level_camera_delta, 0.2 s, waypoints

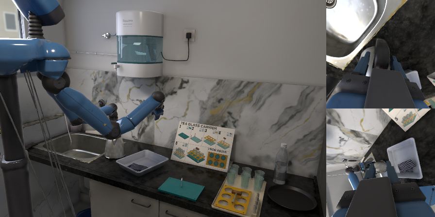R -42 424 1559, -9 67 73, 50 67 -55, 34. L -359 678 1878, 8 100 1, 99 -8 14, 60. Base. Camera 810, 0 23 97, 100 -2 0

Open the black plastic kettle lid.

R499500500 L502493501503500482496 B500500500
